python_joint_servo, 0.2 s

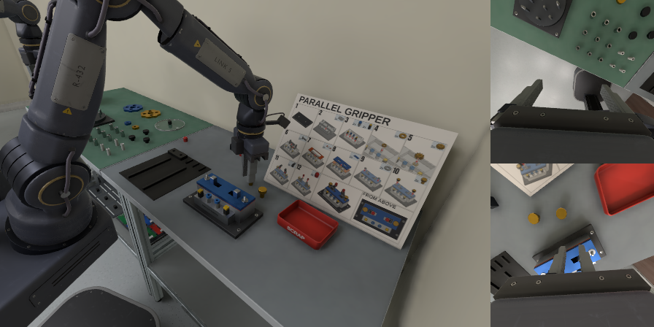R joints 18 17 -26 98 -9 54 8, 353 -493 111, -1 0 -100, -71 -71 0, 23. L joints -1 13 -3 93 -20 74 3, 435 296 230, 0 0 -100, 0 -100 0, 110. Torso joints 528. Base. Camera -172 -666 494, 80 28 -53, 35 -94 4
right.servo_j([0.317, 0.297, -0.450, 1.712, -0.165, 0.935, 0.138])
right.gripper.move(0.023)
left.servo_j([-0.014, 0.220, -0.056, 1.630, -0.352, 1.296, 0.056])
left.gripper.move(0.110)
torso.move(0.528)
base.move(0.000, 0.000, 0.000)

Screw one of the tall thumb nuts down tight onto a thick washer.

right.servo_j([0.351, 0.382, -0.358, 1.650, -0.175, 0.918, -0.160])
right.gripper.move(0.037)
left.servo_j([-0.014, 0.217, -0.056, 1.632, -0.352, 1.296, 0.057])
